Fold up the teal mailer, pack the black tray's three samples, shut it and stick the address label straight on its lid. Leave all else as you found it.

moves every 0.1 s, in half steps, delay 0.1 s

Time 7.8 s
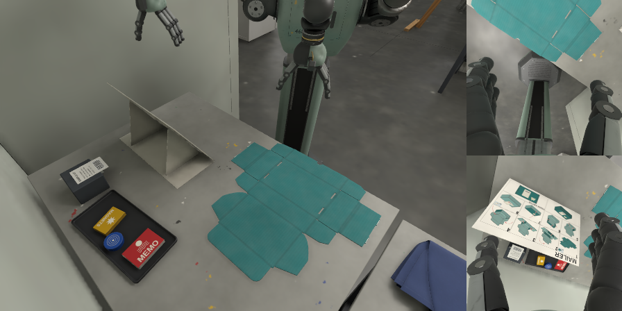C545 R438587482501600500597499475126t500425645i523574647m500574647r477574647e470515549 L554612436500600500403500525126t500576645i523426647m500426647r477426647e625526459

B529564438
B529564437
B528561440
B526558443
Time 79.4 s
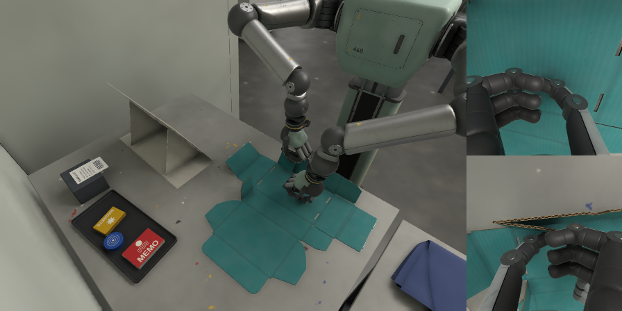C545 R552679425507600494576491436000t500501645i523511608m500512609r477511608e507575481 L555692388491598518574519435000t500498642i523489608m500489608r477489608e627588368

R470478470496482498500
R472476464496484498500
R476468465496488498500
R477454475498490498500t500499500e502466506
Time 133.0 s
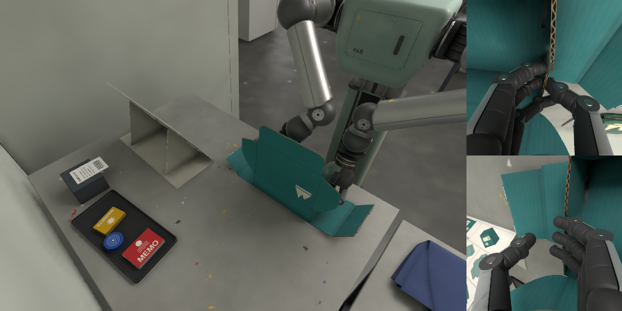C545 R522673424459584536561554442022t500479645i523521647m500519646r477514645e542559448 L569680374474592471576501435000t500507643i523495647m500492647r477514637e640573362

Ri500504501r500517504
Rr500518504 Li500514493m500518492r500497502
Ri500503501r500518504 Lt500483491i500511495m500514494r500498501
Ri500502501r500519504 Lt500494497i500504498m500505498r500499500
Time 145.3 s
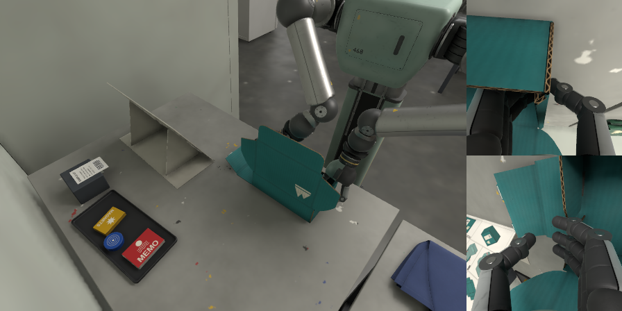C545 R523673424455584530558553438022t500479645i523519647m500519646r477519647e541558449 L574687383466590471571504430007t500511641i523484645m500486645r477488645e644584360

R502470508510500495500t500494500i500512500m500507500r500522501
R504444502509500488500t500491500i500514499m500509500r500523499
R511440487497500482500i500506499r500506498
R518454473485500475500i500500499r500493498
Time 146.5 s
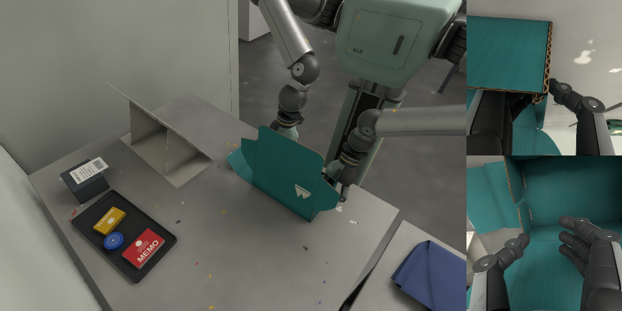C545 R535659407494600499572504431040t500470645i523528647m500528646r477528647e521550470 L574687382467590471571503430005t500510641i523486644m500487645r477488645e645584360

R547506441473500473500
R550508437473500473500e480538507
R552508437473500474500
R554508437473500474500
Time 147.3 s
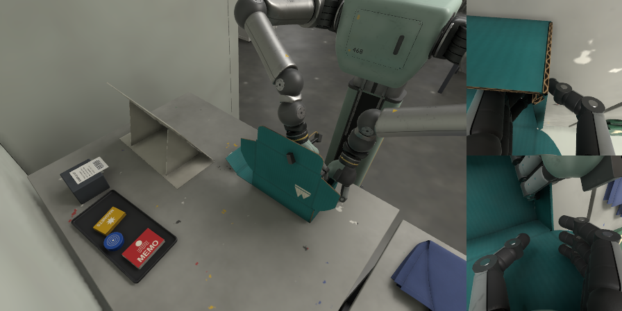C545 R557661379532587462563451440040t500470645i523528647m500528646r477527647e512568473 L574687382467590471571503430005t500510641i523486644m500488645r477489645e644584360

R544508458473500473500r500501500
R536506466477500477500
R517502483
R506500496496500496500
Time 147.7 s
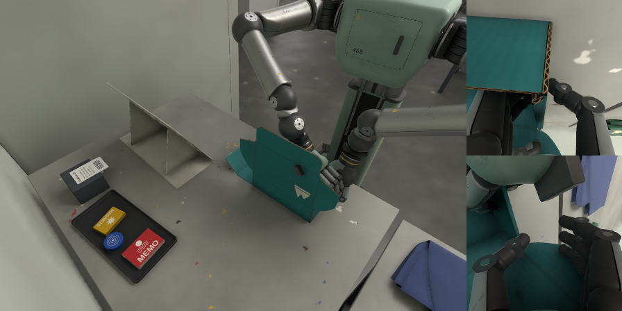C545 R567662370547571448552430451040t500470645i523528647m500528646r477527647e510581474 L574687382467590471571503430004t500510641i523486645m500488645r477489645e644584360

Rr500501500
hold
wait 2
R502498502
hold
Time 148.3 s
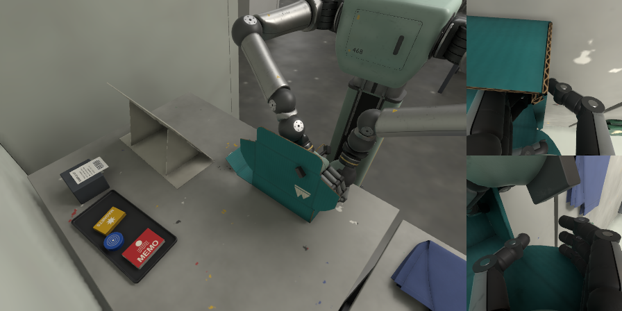C545 R568662369548570447550428452040t500470645i523528647m500528646r477528647e510582474 L574687382467590471571503430004t500510641i523487645m500488645r477489645e644584360

R502500502
Lt500484493
hold
hold
R500510500
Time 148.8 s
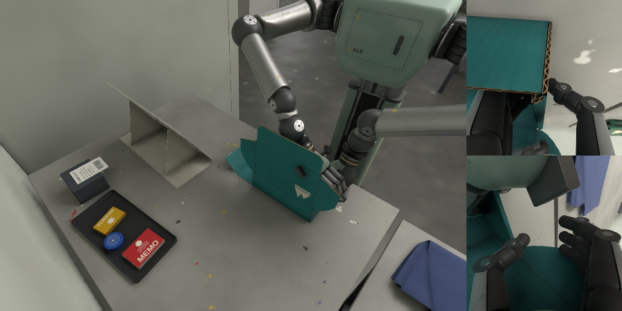C545 R568662369548570447550428452040t500470645i523528647m500528646r477528647e510582474 L574687382467590471571503430004t500510641i523487645m500488645r477489645e644584360

R498524500
R498528502r500499500
R498522502
R498518502
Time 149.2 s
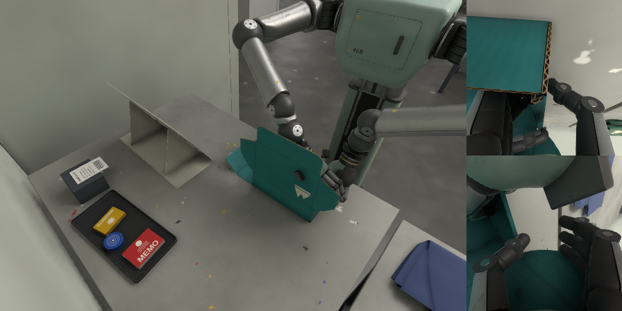C545 R568666369548569447550428452039t500471645i523528647m500528646r477528647e510585474 L574687382467590471571503430003t500510641i523487645m500489645r477489645e644584360

R498524504
R498528504t500495501
R498530504t500491502e504514496
R500534504t500487503e504516496
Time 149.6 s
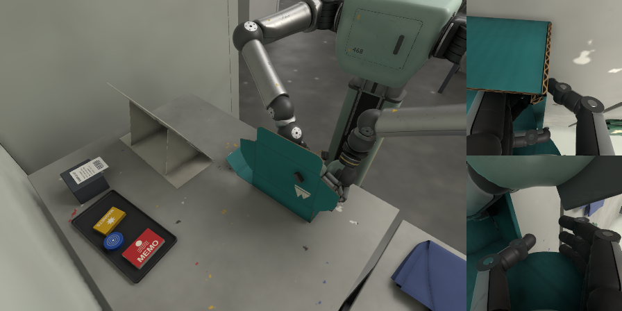C545 R567668369548569446550428452030t500481642i523528647m500528646r477528647e511586474 L574687382467590471571503430003t500510641i523487645m500489645r477489645e644584360

R500538504t500483504e504522496
R500544504t500479505e504528498
R500548506t500474507e506526494
R498546506t500469508e504528498
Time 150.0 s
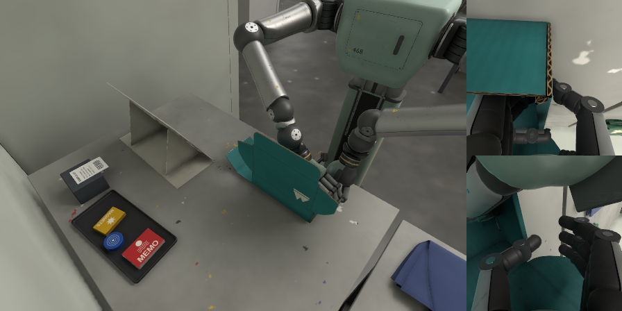C545 R567670369548569446551428452023t500488638i523528647m500528646r477528647e511587473 L574687382467590470571503430003t500510642i523487645m500489645r477490644e644585359

R500542506t500463509e504522496
Rt500458508e504524496
Rt500453508
Rt500450507
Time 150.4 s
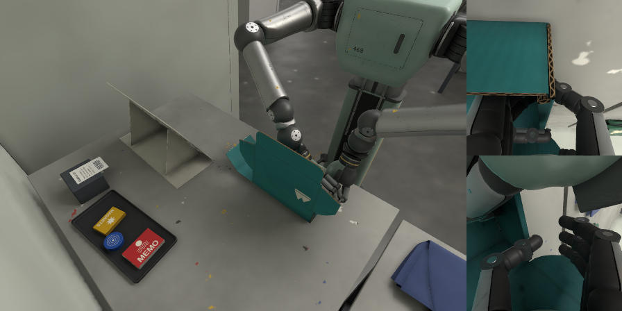C545 R567670369548569446551428453022t500488639i523528647m500528646r477528647e511587473 L574688382467590470572503430004t500510642i523487645m500489645r477490645e644584360

Rt500449505
Rt500448504
Rt500449503
R498540506
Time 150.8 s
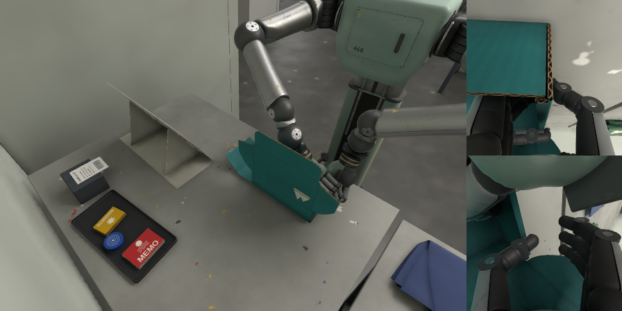C545 R568669369548569446551428453028t500483641i523528647m500528646r477528647e511586473 L574688382467590470571503430004t500510642i523487645m500489645r477490645e644584360

R500526504 Lr500514493
R502512502
R504502500
R500490504
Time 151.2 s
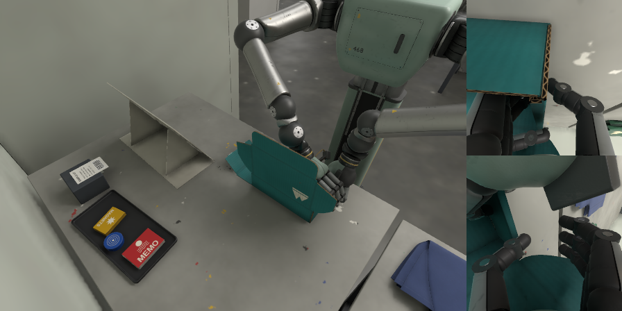C545 R569666368548570446551428452041t500469645i523528647m500528646r477528647e511585473 L574688382467590471571503430003t500510641i523487645m500488645r477489645e644584360

R494476508t500468498
R491476512t500476498
R493486512t500486498 Lt500487494m500512495r500518492
Rt500495499
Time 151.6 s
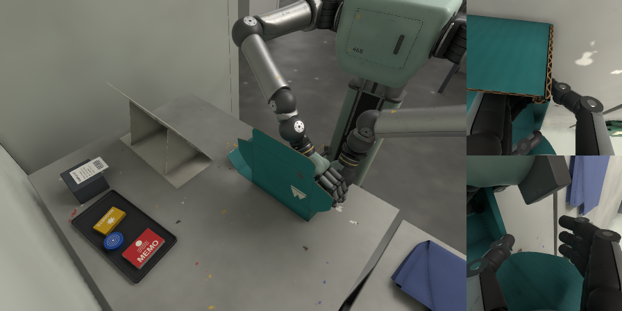C545 R568661368548569446550428452064t500447646i523528647m500528646r477528647e510582474 L574688383467590471571503430003t500509641i523487645m500488646r477487645e644584360

Rt500511501 Lt500485493i500505499m500514495r500519492
Rt500524501
Rt500526500
Rt500520499
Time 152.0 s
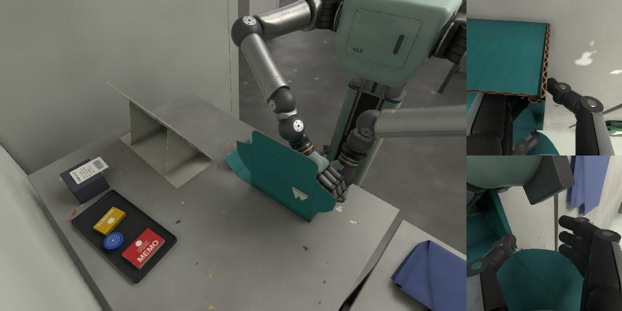C545 R568661369548570447550428452056t500455646i523528647m500528646r477528647e510582475 L574688383467590471571503430003t500509642i523487645m500488646r477489645e644584360

hold
L502498502500500500500
hold
L500500500t500484492i500506497m500513495r500516492
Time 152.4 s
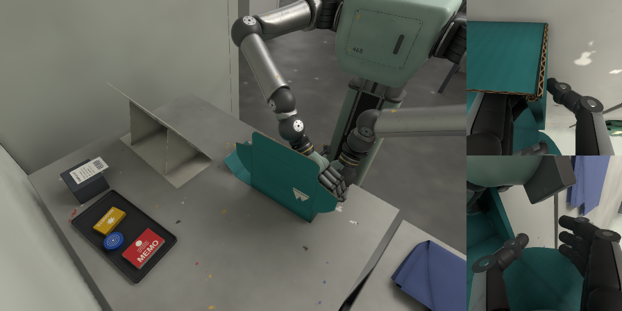C545 R568661369548570447550428452041t500469645i523528647m500528646r477528647e510582475 L574688383467590471571503429003t500510642i523486646m500489646r477490645e644584360

hold
hold
hold
R491494512504500506500 Lt500490496i500504499m500508497r500509496
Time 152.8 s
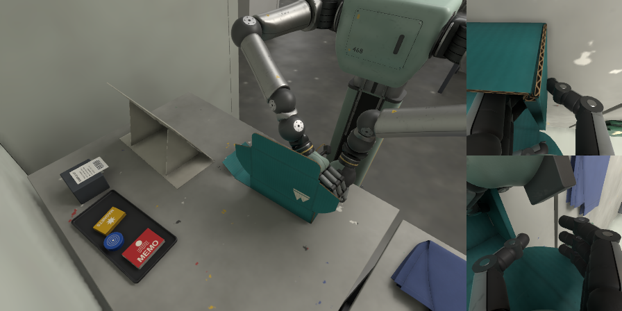C545 R568661369548570447550428452041t500470645i523528647m500528646r477528647e510582475 L574688383467590471571503430003t500510642i523486645m500489646r477490645e644584360

R481488521509500511500 Lt500498500i500501500m500501500r500502500
R477484523513500513500 Lt500501500i500499500m500499500r500499500
R477484523513500513500
R479484523513500515500 Lt500501499i500499499m500499499r500499499
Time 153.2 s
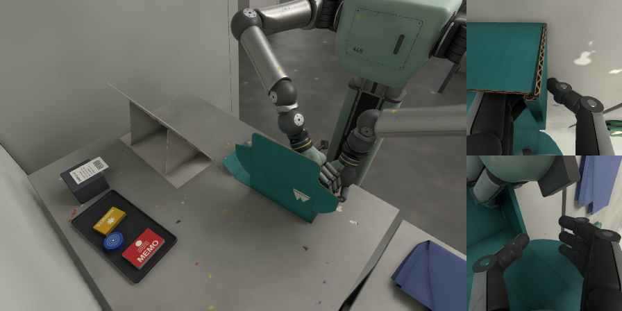C545 R564659373543577452555436447041t500470645i523528647m500528646r477528647e510577475 L574688383467590471571503430006t500511643i523485646m500487647r477489646e644584360

R479486525513500515500 L500500502i500499500
R479484525513500513500 Lt500504500i500496500m500496500r500496500
R476484529513500513500 L500496502t500511502i500492501m500489501r500489501
R465488548509500511500e493470522 L500478502502500500500t500518502i500488501m500486500r500486501
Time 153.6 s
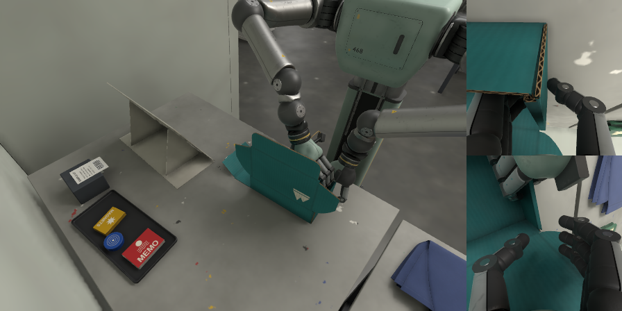C545 R558656378534585460561447441041t500470645i523528647m500528646r477528647e511569475 L574688382467590471571503430011t500513642i523483646m500485646r477486645e644584360

R454492570504500506500e475476553 L498458502502500502500t500515502i500489501m500489500r500488501
R447494581502502504500e468484568 L498448504502502502500i500494500
R449494581502502504500e472490567 L496446506r500496500
R450494579504500506500e476488567 L494444504502502500500
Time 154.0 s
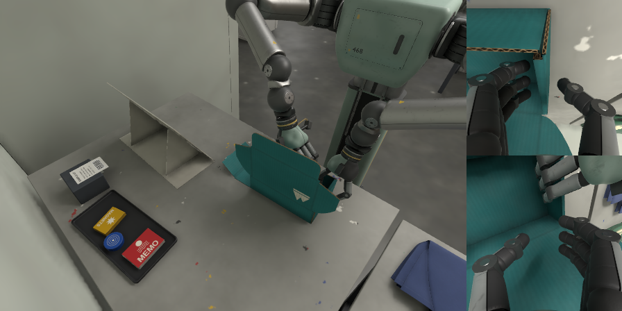C545 R548655393529588462563452439041t500470645i523528647m500528646r477528647e506564485 L573679383466590473571505429038t500528644i523472646m500473646r477474646e646580359

R450494579504500506500e478490571 L492448504504502500500
R448496579e482494573 L481456509510502499500
R448498577502500502500 L467468520514502495500
R444504577500500500500 L457480526518502493500
